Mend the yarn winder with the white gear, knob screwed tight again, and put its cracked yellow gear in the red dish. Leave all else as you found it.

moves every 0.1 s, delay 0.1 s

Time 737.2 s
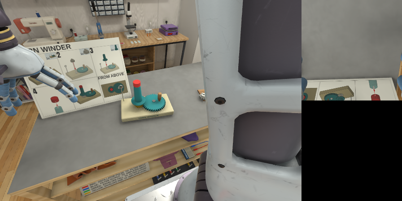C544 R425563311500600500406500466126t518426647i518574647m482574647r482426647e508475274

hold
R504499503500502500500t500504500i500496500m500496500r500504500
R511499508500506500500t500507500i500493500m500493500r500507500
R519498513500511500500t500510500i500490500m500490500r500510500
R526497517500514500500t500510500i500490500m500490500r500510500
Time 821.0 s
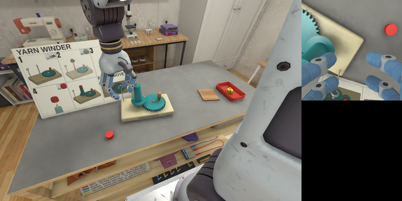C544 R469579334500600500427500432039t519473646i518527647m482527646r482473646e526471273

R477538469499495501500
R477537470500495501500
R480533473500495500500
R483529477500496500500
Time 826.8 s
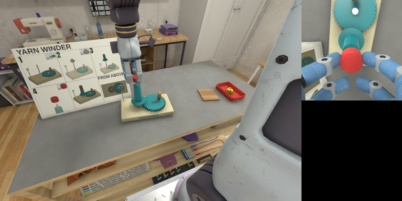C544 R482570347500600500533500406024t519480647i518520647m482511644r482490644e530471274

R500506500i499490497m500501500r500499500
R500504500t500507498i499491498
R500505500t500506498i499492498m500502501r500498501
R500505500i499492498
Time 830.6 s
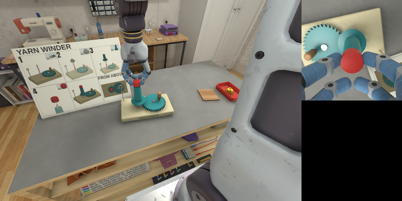C544 R486573353500600499400500507023t518481647i518521647m482510643r482492643e529472278

R503500500500520500500t500511496i498483494m500496498r500504498
R503500500500520500500i498483494m500496499
R503500500501519500500t500510497i498484495m500499500r500501500
R503500500501519500500t500508497i498486496m500501501r500499501
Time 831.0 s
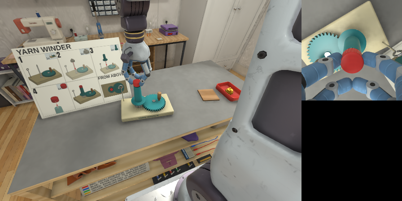C544 R487573352500600500407500536023t519482647i518521647m482507643r482493642e529471277

R503500500500519500500i498487496m500502500r500498501
R503501499500520500500t500506498i498489497m500504501r500497501
R503501499500520500500t500505498i498491497m500505501r500496501
R503500499500519500500i498490497m500503501
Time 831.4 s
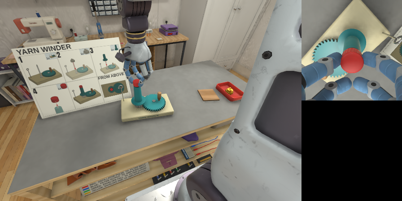C544 R488573352500600500421500561024t519481647i518521647m482511644r482491643e530471276

R503501499500519500500t500508497i498487496m500499500r500501500
R503501498500520500500t500511496i498482494m500493498r500506498
R503500498500520500500t500515494i498477491m500488495r500512495
R502500499500518499500t500511496i498482494m500492497r500507497
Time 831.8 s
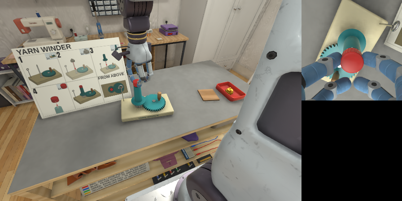C544 R489573351499600500446500584023t519481646i518520647m482507642r482494642e531471275

R502500499500510499500t500504499i499494498m500501500r500499500
Rt500499500i500501500m500505501r500496501
R501500501500499500500i500501500m500505501r500495501
R501501501500497500500t500499500i500501500m500504501r500496501
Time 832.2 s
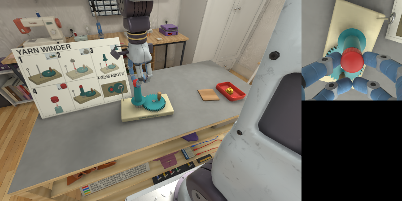C544 R489573351500600500450500587026t519480647i518522647m482510643r482491643e531471275

R500501500500496500500t500499500i500501500m500503501r500497501
R499500500500495500500r500498501
R497499499500490500500t499495500i500504500m500507501r500493501
R494499497500485500500m500510502r500490502
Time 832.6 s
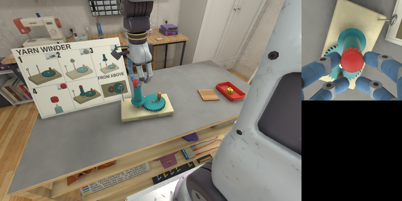C544 R489573350500600500440500580032t519476647i518525647m482515644r482486644e531471275

R492499495500482500500i500502500m500510502r500489502
R492500495500479500500t500503500i500496499m500502502r500498502
R496500496500469500500t500505500i500494499m500498501
R499500498500458500500t500505500i500494500
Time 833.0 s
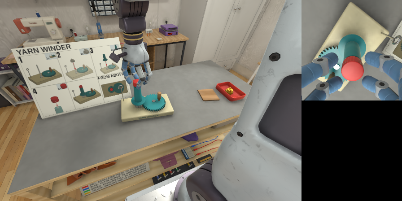C544 R486573349500600500413500550028t519478647i518522646m482520646r482481646e530471274

R500500500500453500500t500505500i500495500
R500500500500452500500t500503499i500496499m500496499r500504499
R500500500500452500500t500509497i500489496m500488496r500512496
R500500500501451500500t500502500i500498500m500498500r500502500
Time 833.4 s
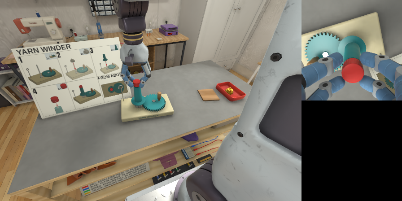C544 R486573349500600500401500489017t519483646i518517645m482515645r482485645e530471274

R500500500501451499500t500499501i500502501m500503501r500497501
R500500500500452499500m500507502r500493502
R500500500500452499500m500505502r500496501
R500500500500451500500m500502501
